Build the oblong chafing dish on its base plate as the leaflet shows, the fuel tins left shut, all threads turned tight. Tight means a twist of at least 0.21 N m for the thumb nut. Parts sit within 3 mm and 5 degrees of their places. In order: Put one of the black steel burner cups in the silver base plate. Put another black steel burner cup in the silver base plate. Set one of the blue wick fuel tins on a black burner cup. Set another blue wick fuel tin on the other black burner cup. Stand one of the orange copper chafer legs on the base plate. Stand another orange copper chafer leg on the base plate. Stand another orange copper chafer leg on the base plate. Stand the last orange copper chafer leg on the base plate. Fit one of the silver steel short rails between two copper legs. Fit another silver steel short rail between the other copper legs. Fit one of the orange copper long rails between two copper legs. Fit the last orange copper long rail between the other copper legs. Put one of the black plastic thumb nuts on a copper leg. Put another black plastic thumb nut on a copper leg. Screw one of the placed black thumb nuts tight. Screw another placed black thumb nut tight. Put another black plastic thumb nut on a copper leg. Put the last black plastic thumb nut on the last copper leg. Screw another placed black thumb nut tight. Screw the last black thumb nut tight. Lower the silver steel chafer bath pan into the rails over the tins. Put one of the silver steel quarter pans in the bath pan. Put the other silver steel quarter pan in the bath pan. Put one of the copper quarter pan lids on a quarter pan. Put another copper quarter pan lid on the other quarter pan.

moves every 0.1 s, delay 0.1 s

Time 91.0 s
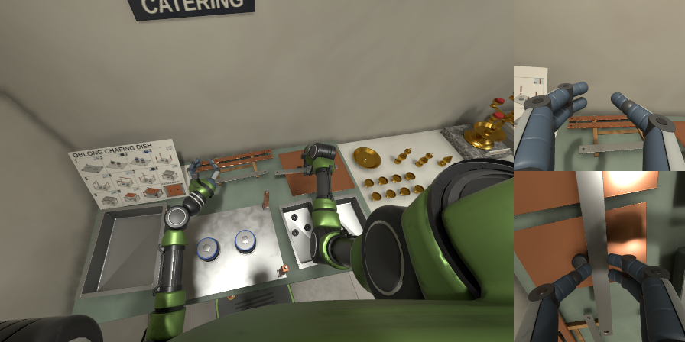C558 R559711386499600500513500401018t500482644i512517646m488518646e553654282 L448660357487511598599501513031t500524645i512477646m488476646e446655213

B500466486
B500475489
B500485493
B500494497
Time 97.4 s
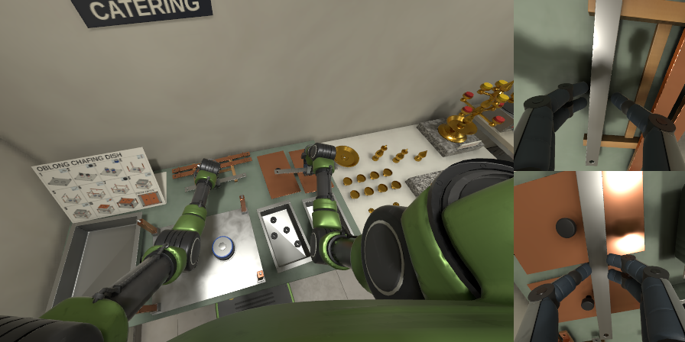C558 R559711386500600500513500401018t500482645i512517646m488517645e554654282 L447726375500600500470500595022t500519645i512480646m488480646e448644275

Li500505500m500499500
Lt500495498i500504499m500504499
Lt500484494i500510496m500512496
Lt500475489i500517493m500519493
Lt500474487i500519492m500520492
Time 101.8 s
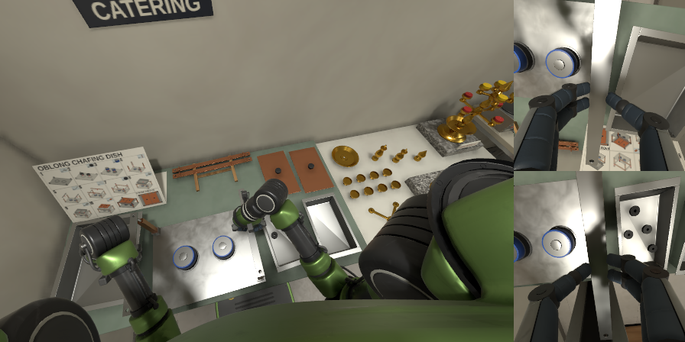C558 R495676302503600501596497527018t500482645i512517646m488517645e563655248 L398676275503600502404504473018t500516644i512481646m488482646e457654213

Lt500478490m500522490
hold
hold
L502499498
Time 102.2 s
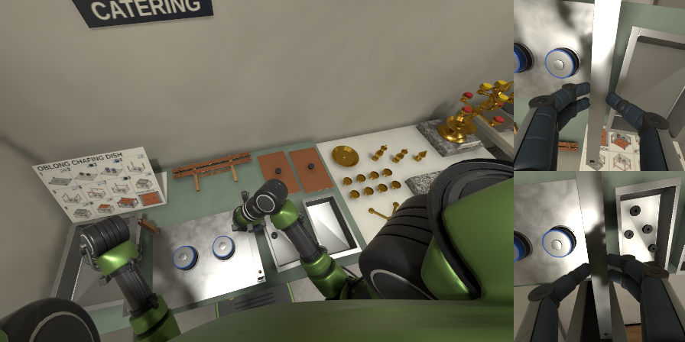C558 R494676302503600501596497527018t500482645i512517646m488517645e563655248 L398676275503600502404503473018t500516644i512482646m488482646e457654213

hold
hold
hold
R501507500 L501507499
R502514500501500500500 L501515499
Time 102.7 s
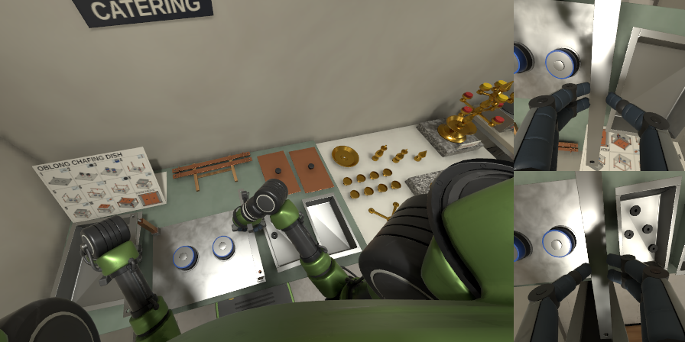C558 R494676302503600501596497527018t500482645i512517646m488517645e563655248 L399676275503600502404503473018t500516644i512482646m488482646e457654212

R503516500 L501517499500501501500
R502512499 L500512500
R502509499 L500508499
R501507499 L500506499500500500500
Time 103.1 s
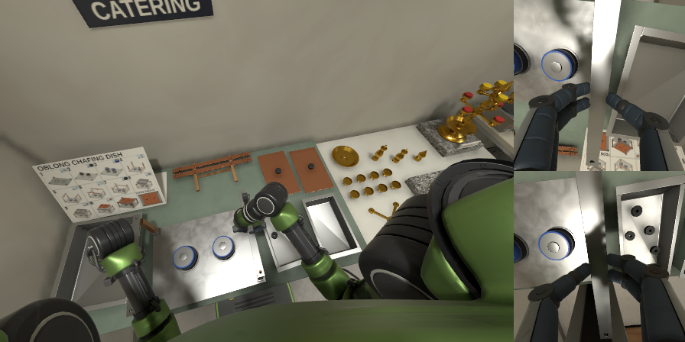C558 R495682303503600502596497527018t500482645i512517646m488517645e565655246 L398682275502600501404503473018t500516644i512482646m488482646e458654210

R500506500 L501506499
R500505499 L501506499
R501503499
R501501499
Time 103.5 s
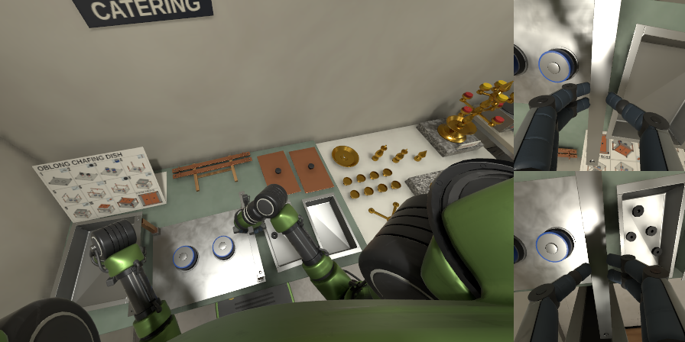C558 R495684303503600502596497527018t500482645i512517645m488517645e565655245 L399684275503600501404503473018t500516644i512482646m488482646e459654210

hold
hold
R500504499 L500503499
R500509499 L500507499
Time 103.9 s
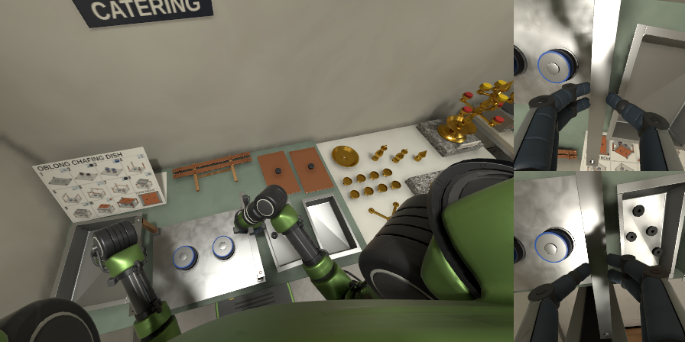C558 R495684303503600502596497527018t500482645i512517645m488517645e565655245 L399685275503600501404503473018t500516644i512482646m488482646e459654210

R501511499 L500509499
R501509499 L501507499
L501504499
hold
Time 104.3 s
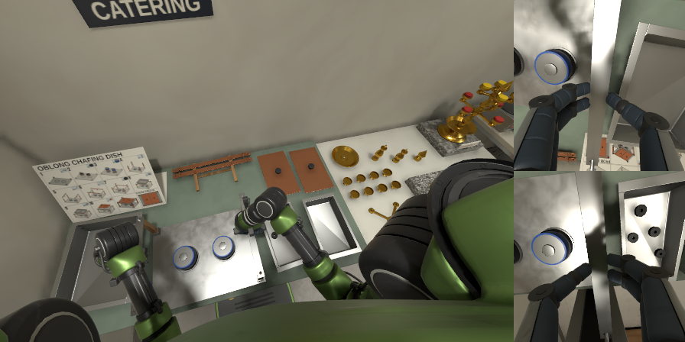C558 R495688303503600502596497527018t500482645i512517645m488517645e566654245 L399688275503600501404503473018t500516644i512482646m488482646e459653209

hold
hold
R501501499t500511496i500490496m500490496 L500501500t500489496i500511496m500512496
Rt500499500i500499500m500499500 Lt500501500i500501500m500501500
Rt500499500i500501500m500501500 Lt500501500i500499500m500499500
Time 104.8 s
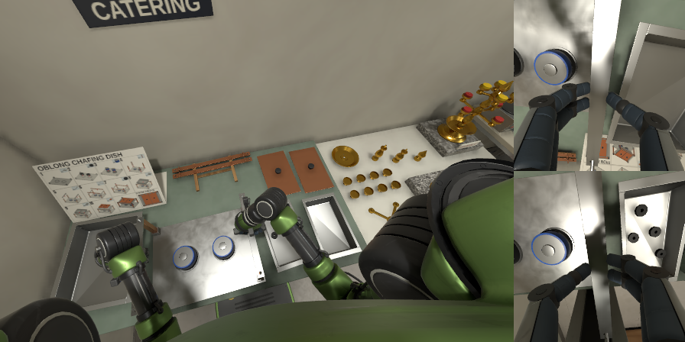C558 R495688303503600502596497527019t500481645i512517646m488517645e566654245 L398688275503600501404503473019t500518645i512481646m488482646e459653209

Rt500498500i500503500m500503500 Lt500502500i500497500m500497500
R500501500t500497500i500504500m500504500 Lt500503500i500496500m500496500
Rm500503500 L501500499
Rm500501500
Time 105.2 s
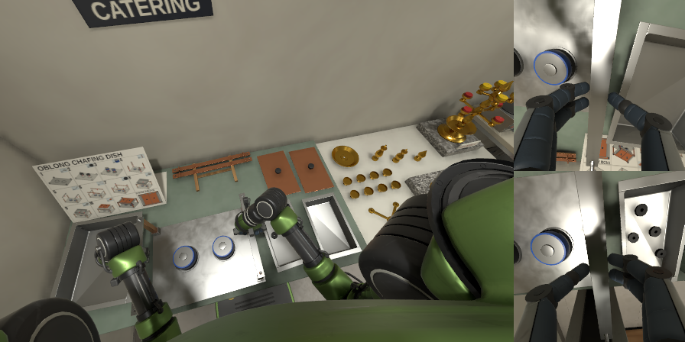C558 R495688303503600502596497527026t500477645i512521646m488521645e566654245 L398688275503600501404503473026t500521645i512478646m488478646e459653209

Rt500498500i500502500m500502500 Lt500502500
R500492499i500502500m500502501 L500491499t500502500
R500479499 L500478500
R500471501i500502500m500502501 L502467506500504501500t500502500
R499470504500501500500i500501501 L505464517500510501500
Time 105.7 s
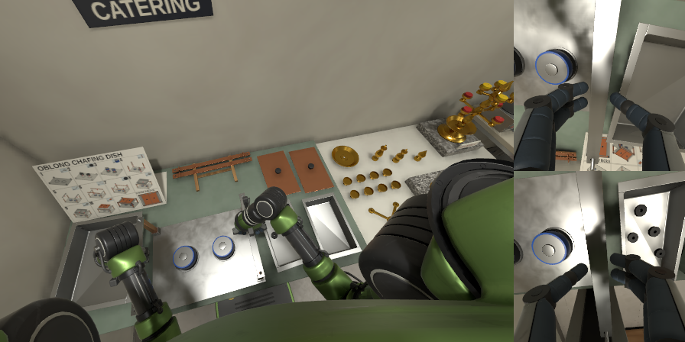C558 R495683303503600502596497527031t500475645i512523646m488523646e565655246 L398683275502600501403503474029t500524645i512477647m488477647e458654210

R498473509500502500500 L511471533499518502500t500501501
R496475515500504500500 L517482551499525502500
R495477519500505500500 L522499565499530503500
R495478522500505500500 L523516573499531502500
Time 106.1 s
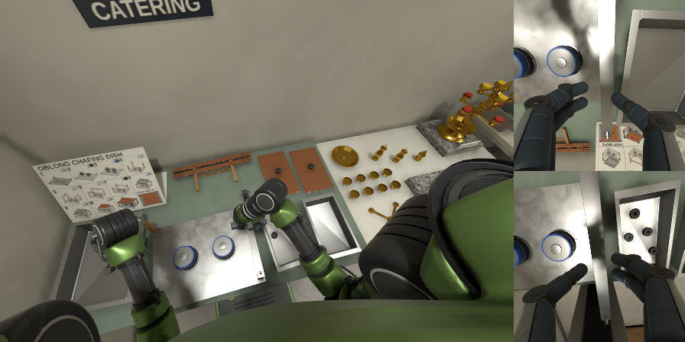C558 R494675307503600502597497524031t500475645i512524647m488523646e560656251 L402676290500600500400500498031t500525646i512477647m488477647e451656218

R494479524500506500500 L521532574500529501500
R494480525500506500500 L516545571501526499500
R494482524500505500500 L510550563501521499500
R494484522 L503550553501515498500
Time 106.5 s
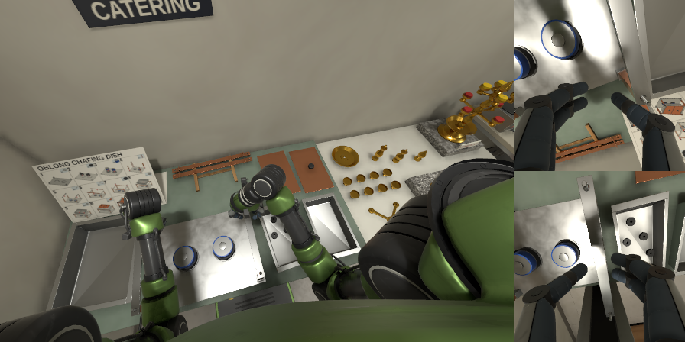C558 R492669314503600502598497518031t500475645i512524647m488524646e553657259 L407686310499600499403499525031t500525646i512477647m488477647e446657228

R496488517500502500500 L500540538501509499500
L499525521502505499500
R499496504
hold
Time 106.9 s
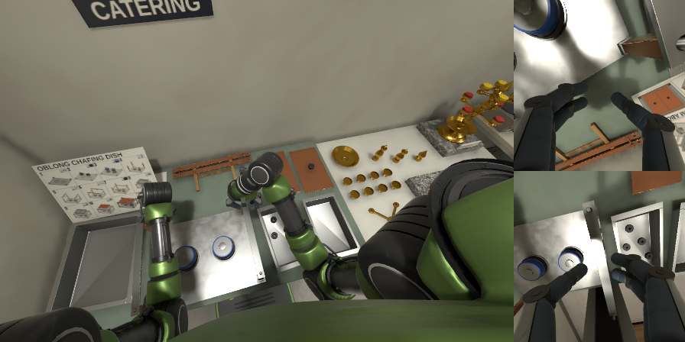C558 R490666319503600501599497516031t500475645i512524647m488524646e550656263 L407698322500600500407500536031t500525646i512477647m488477647e445656233

L500500499
hold
hold
hold
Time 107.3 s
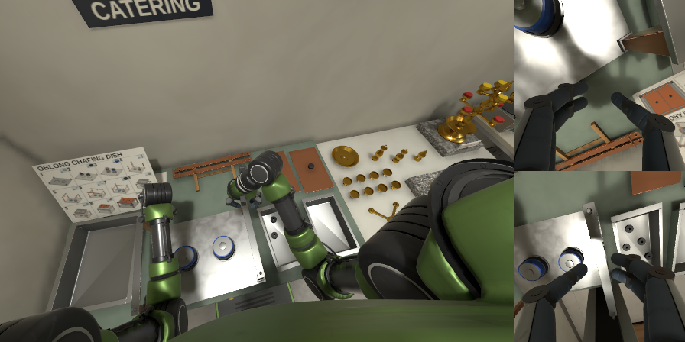C558 R490666319503600501599497516031t500475645i512524647m488524646e549656264 L407698323500600500407500536031t500525646i512477647m488477647e445656234

L500499500
L500499500
L500499500
hold
hold
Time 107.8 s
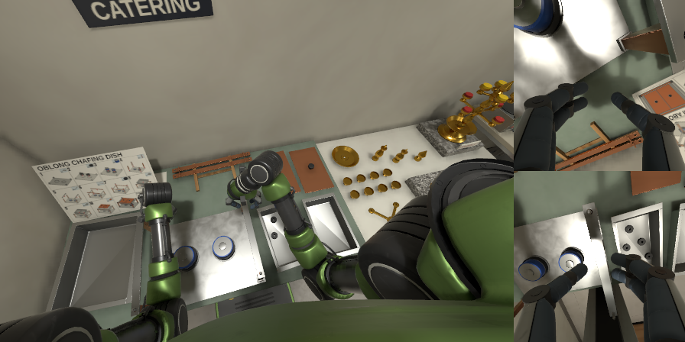C558 R490666319503600502599497516031t500475645i512524647m488524646e549656263 L407698323500600500407500536031t500525646i512477647m488477647e445656234

B501502495
B504507482
B509514464
B513520450
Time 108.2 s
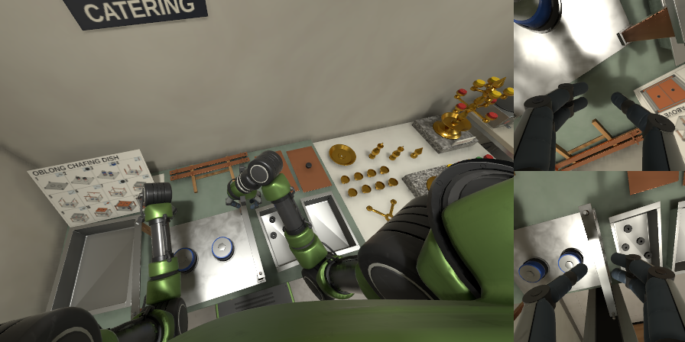C558 R489666320503600502599497516031t500475645i512524647m488524646e548656264 L406698323500600501407500536031t500525646i512477647m488477647e443656235

B515523443
B515523443
B513520449
B510514463
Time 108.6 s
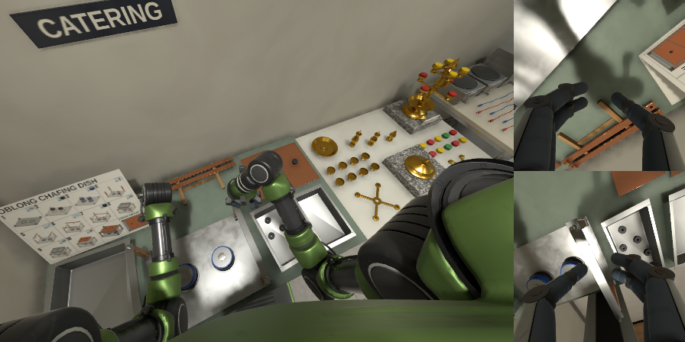C558 R491666319503600501599497516031t500475645i512524647m488524646e551656264 L407699323501600500407500536031t500525646i512477647m488477647e447656233

B505507481
hold
hold
hold
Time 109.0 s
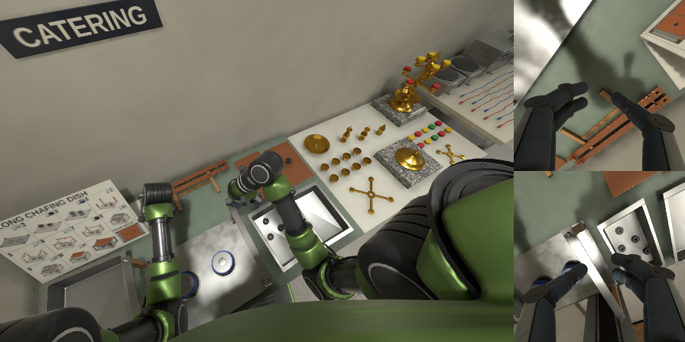C558 R490665319503600502599497516031t500475645i512524647m488524646e549656263 L407698323500600500407500536031t500525646i512477647m488477647e444656234

hold
hold
R499500500
hold
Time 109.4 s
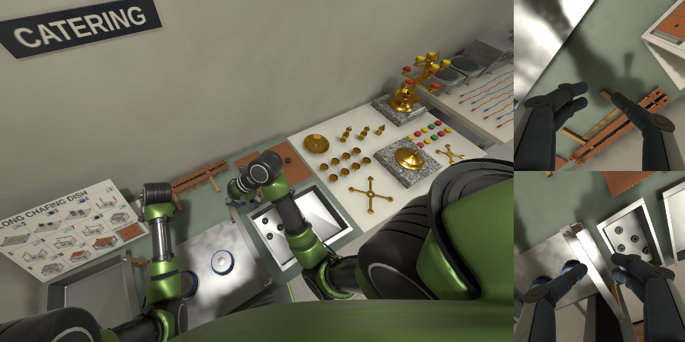C558 R490666319503600501599497516031t500475645i512524647m488524646e550656263 L407699323500600500407500536031t500525646i512477647m488477647e445656234

hold
hold
hold
hold
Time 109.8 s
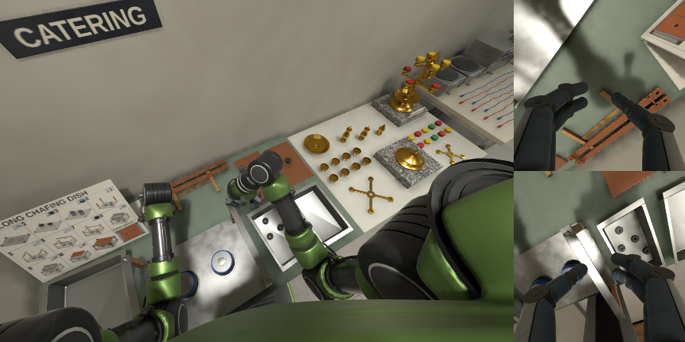C558 R490666319503600502599497516031t500475645i512524647m488524646e549656263 L407698323500600500407500536031t500525646i512477647m488477647e445656234

hold
L504506517500505500500
L509512537500511500500
L514520560500521500500
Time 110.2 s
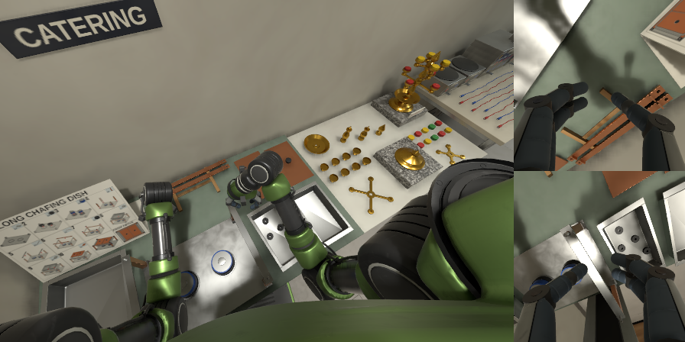C558 R490666319503600502599497516031t500475645i512524647m488524646e549656264 L408701330500600500410500543031t500525646i512477647m488477647e444656237

L518526575500530500500
L520529584500535500500
L521529586501537500500
L519526579501532500500
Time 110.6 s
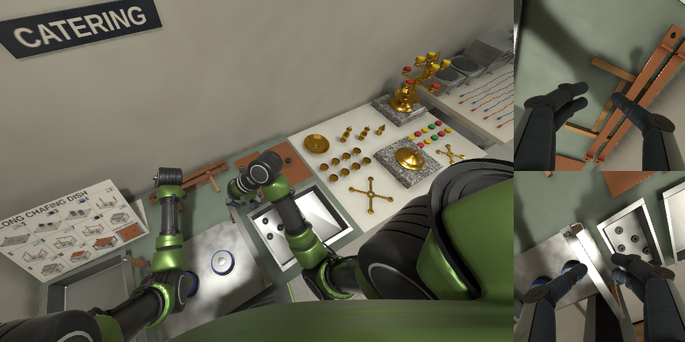C558 R490666319503600502599497516031t500475645i512524647m488523646e549656263 L413709353500600499428501569031t500525646i512477647m488477647e441652256

L516521567502526500500
L511513544502516500500
L506507523
L503502508
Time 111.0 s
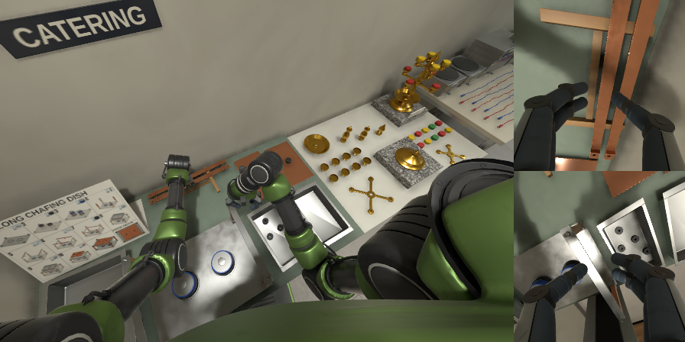C558 R490666319503600501599497516031t500475645i512524647m488524646e550656263 L416715370500600500446500584031t500525646i512477647m488477647e439646271

hold
hold
hold
L499510501500501500500
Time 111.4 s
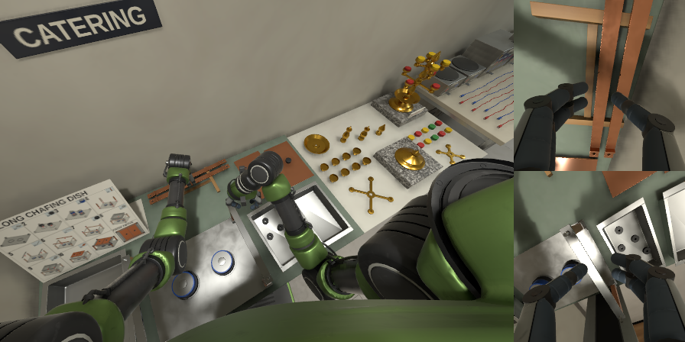C558 R490666319503600501599497516031t500475645i512524647m488524646e550656263 L416715371500600500446500584031t500525646i512477647m488477647e439646272

L499520502
L499526502500501500500
L500526501
L500521500
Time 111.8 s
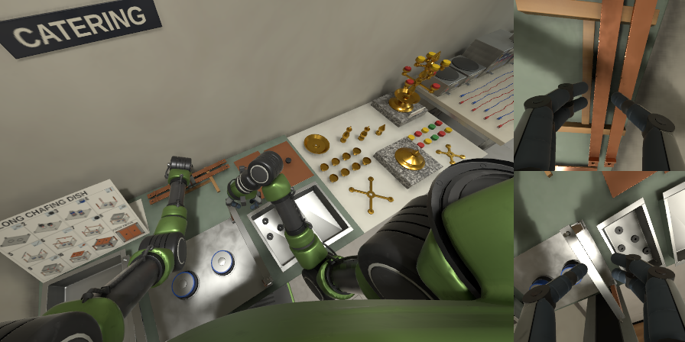C558 R490666319503600501599497516031t500475645i512524647m488524646e550656263 L416723372500600500447500585031t500525646i512477647m488477647e439644274

L500515499
L500509498
hold
Lt500503500
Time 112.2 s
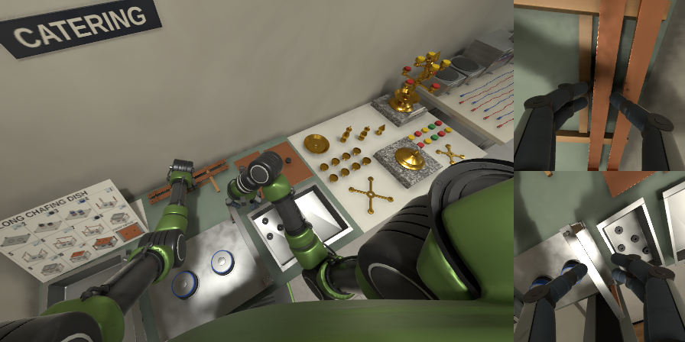C558 R490666319503600502599497516031t500475645i512524647m488524646e549656263 L416726372500600501447499585029t500523645i512477647m488477647e438644276

Lt500503500
Lt500504500
Lt500504501
Lt500503501i500505500m500505500
Lt500502501
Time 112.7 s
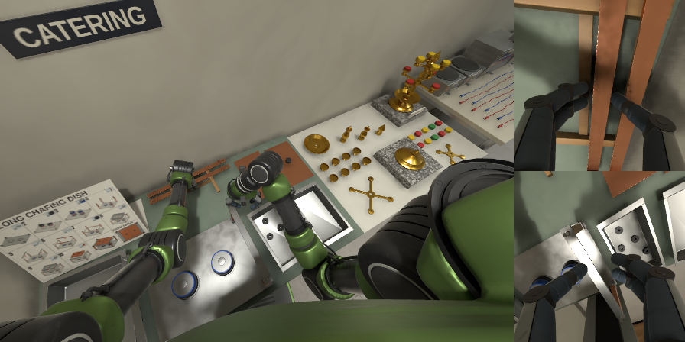C558 R490666319503600502599497516031t500475645i512524647m488524646e549656263 L416726372500600501447499585029t500524645i512478647m488478647e439644276

Li500505500m500505500
Li500505500m500505500
Li500505500m500505500
Lt500495499i500504499m500504499
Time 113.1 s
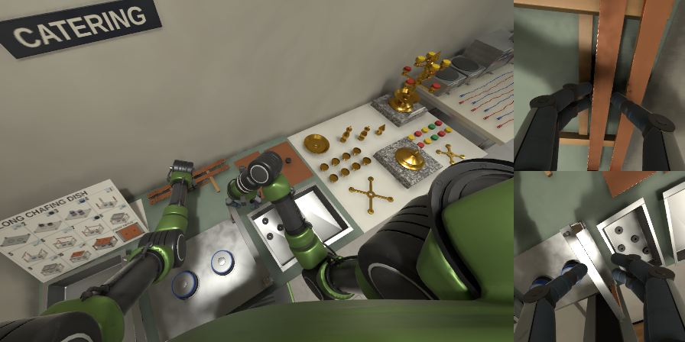C558 R490666319503600501599497516031t500475645i512524647m488524646e549656263 L416726372500600501447500585022t500523645i512484647m488484647e439644275

Lt500486495i500509496m500509496
Lt500477490i500516492m500516492
L500490499t500476489i500517492m500517492
L500473499t500476490i500518492m500518492
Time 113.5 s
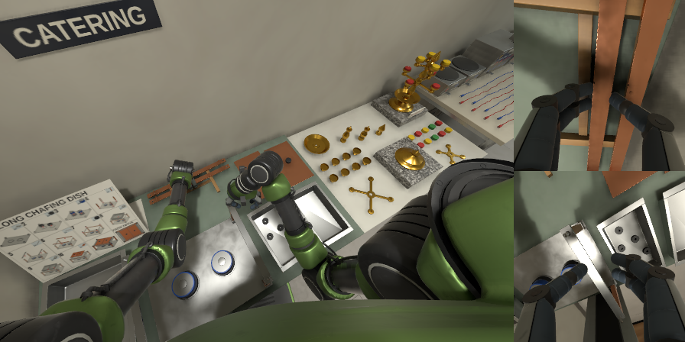C558 R490666319503600501599497516031t500475645i512524647m488524646e550656263 L416726371500600500447500585018t500520644i512485646m488485646e439644275

L501466500t500477490
L501472499
L501483498
hold
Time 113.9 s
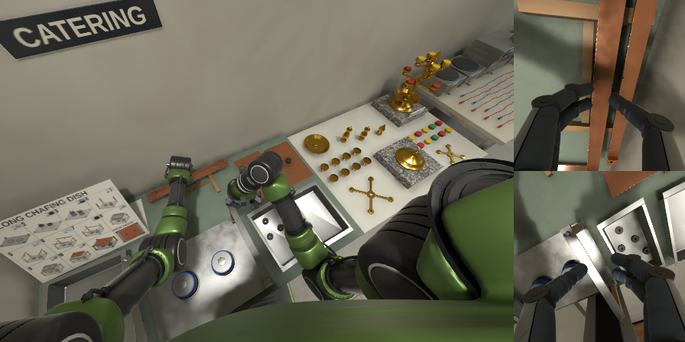C558 R490665319503600501599497516031t500475645i512524647m488524646e550656263 L416718372500600500447500585018t500520644i512485646m488485646e439645273

L500495500
hold
L501495498
L507485486
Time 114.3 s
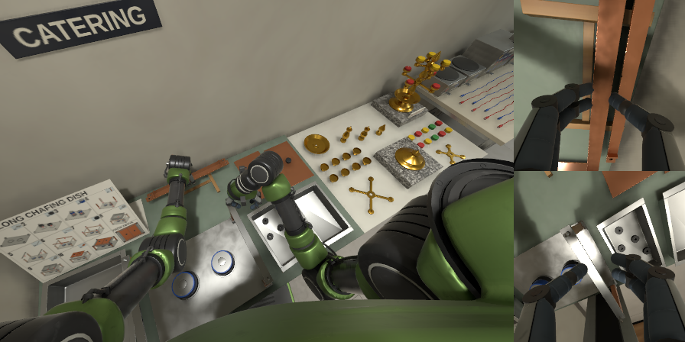C558 R490666319503600501599497516031t500475645i512524647m488524646e550656263 L416718371500600500447500585018t500520644i512485646m488485646e439645272

L514473472
L519459458500501500500
L521449449
L519442444501501499500
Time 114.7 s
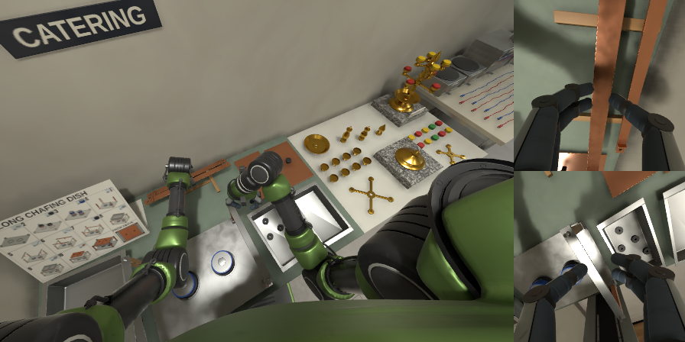C558 R490666319503600501599497516031t500475645i512524647m488524646e550656263 L422705359500600501447499585018t500520644i512485646m488485646e442651260

L516439441
L512440439
L509443436500501499500
L508449431
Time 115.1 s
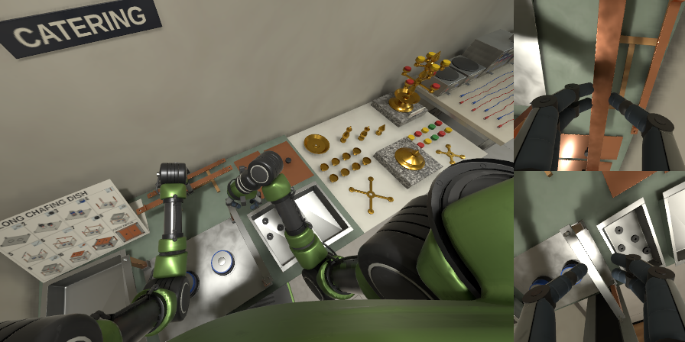C558 R490666319503600501599497516031t500475645i512524647m488524646e550656263 L426686340501600502448499585018t500520644i512485646m488485646e445655243

L507456426
L507467421500501500500
L508478419
L508488422
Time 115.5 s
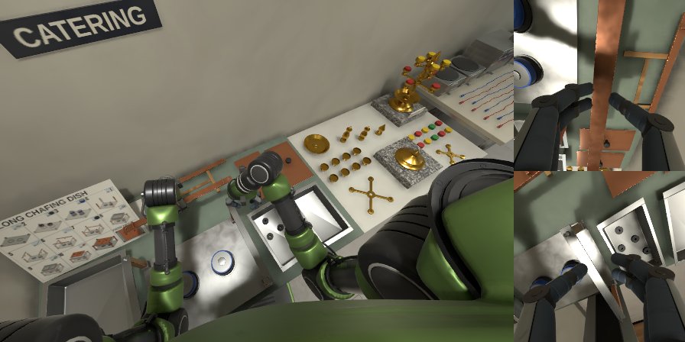C558 R490666319503600501599497516031t500475645i512524647m488524646e550656263 L429677318501600503449498586018t500520644i512485646m488485646e447656223

L508495431
L506498453
L504499475
hold
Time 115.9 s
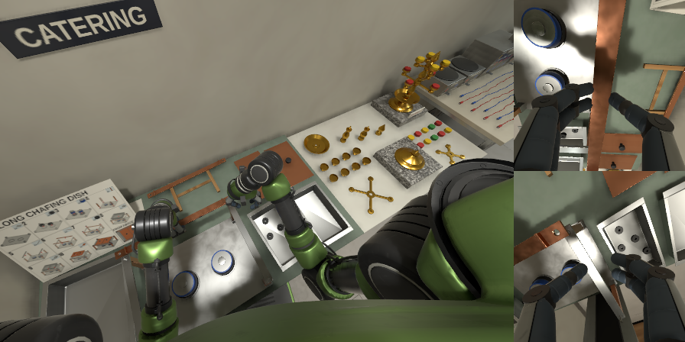C558 R490666320503600502599497516031t500475645i512524647m488524646e549656264 L431676302501600503449498586018t500520644i512485646m488485646e449654206

L501499497
hold
hold
L500507498498500500500
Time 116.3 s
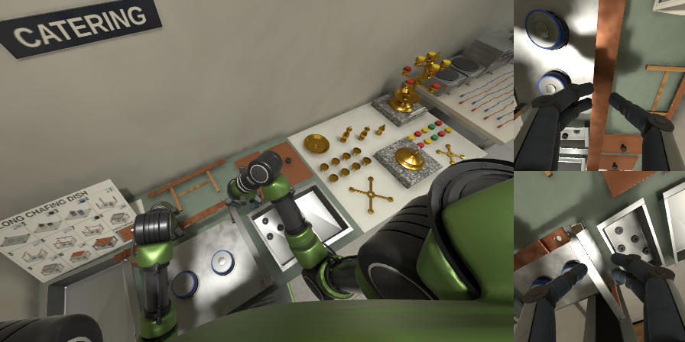C558 R490666319503600501599497516031t500475645i512524647m488524646e549656263 L432676301501600502449499586018t500520644i512485646m488485646e449653205

L500515497496500500500
L500517498496500500500
L501514499
L501509500
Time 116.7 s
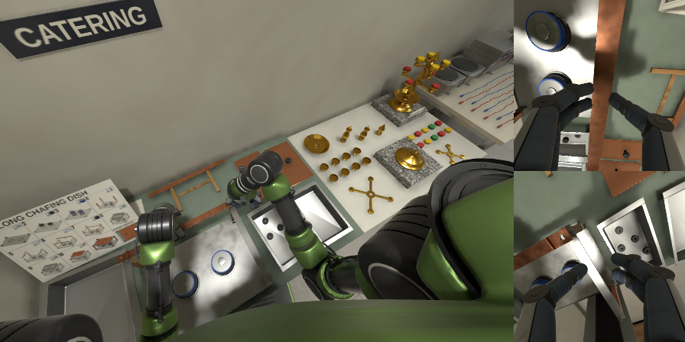C558 R490666319503600501599497516031t500475645i512524647m488523646e549656263 L431682300501600498449502586018t500520644i512485646m488485646e449653205

L501507499
L501505499
L501505498
hold
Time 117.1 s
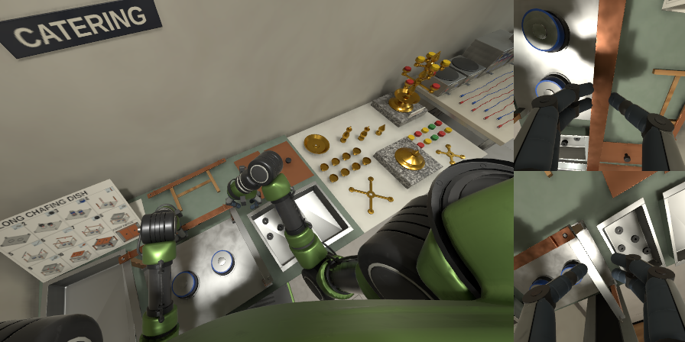C558 R490666319503600501599497516031t500475645i512524647m488523646e549656264 L432684300501600498449502586018t500520644i512485646m488485646e449653204

hold
hold
hold
hold
hold
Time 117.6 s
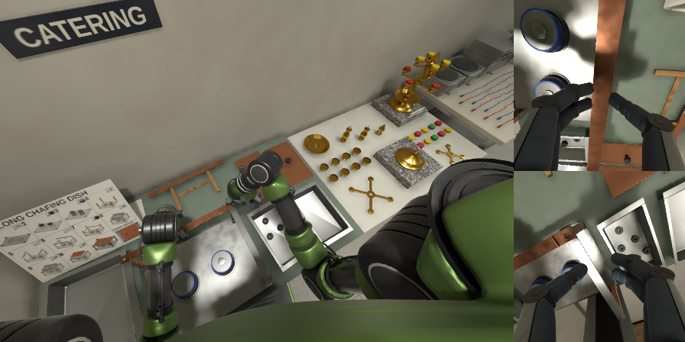C558 R490666319503600501599497516031t500475645i512524647m488524646e549656264 L432685300501600498449502586018t500520644i512485646m488485646e449653204

hold
hold
L501498498
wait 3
L501500499
L501502499
L501504499
L501503499
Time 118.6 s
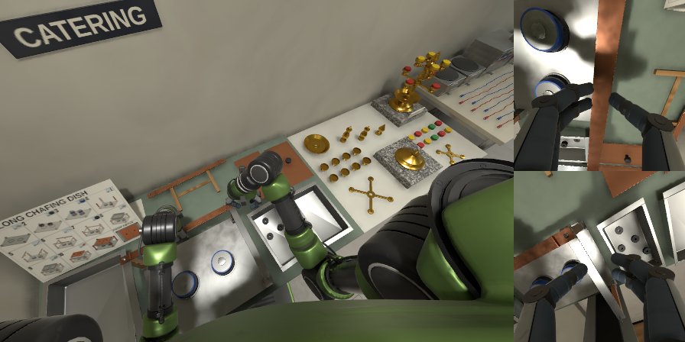C558 R490666319503600501599497516031t500475645i512524647m488524646e549656263 L432686300501600498449502586018t500520644i512485646m488485646e449653203

hold
L500500499
hold
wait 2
L501500499t500488496i500510496m500510496
